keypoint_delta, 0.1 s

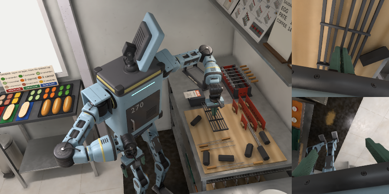R -206 1202 938, 0 100 0, -76 0 -65, 110. L 309 1248 1375, 0 100 1, -99 0 -10, 4. Base. Camera 1337, -7 61 79, 99 12 0

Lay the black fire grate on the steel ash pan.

R500500500 L502462532505500499496500501
